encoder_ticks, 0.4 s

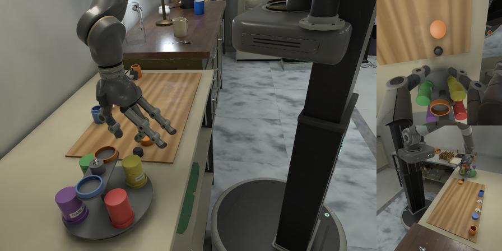R joints -18 60 51 109 -81 55 -102, 332 434 113, 0 0 -100, -97 -24 0, 41, tips 0 -34 176, 30 124 157, 0 31 178, -30 125 157. Torso joints 910. Base. Camera -182 800 533, 52 -64 -56, -81 -58 -8
1842,2733,2623,3285,1129,2670,889,41,0,-34,176,30,124,157,0,31,178,-30,125,157,910,0,0,2048

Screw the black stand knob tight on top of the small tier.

1859,2757,2585,3306,1086,2621,906,41,0,-34,176,30,124,157,0,30,178,-30,125,157,909,0,0,2048
